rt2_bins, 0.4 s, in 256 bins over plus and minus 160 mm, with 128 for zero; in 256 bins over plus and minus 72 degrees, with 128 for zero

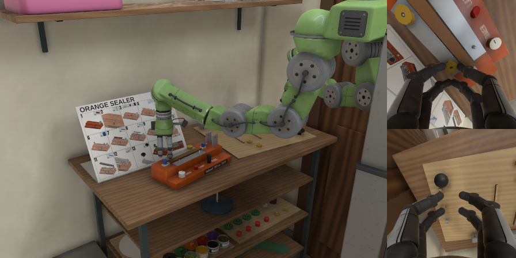R 422 -359 135, 0 0 -100, 43 90 0, 28, tips 18 -22 146, 18 22 146, -18 22 147, -18 -22 147. L 593 308 83, -1 0 -100, -73 68 1, 18, tips 19 17 146, 18 -18 147, -18 -6 145, -18 6 145. Base. Camera -375 1157 716, 64 -67 -38, -72 -69 -1

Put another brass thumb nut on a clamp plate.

0 128 128 128 128 128 128 198 128 128 128 128 128 128 128 128 128 128 128 128 131 117 128 128 128 37 248 128 128 128 128 128 128 128 128 128 128 128 128 128 128 128
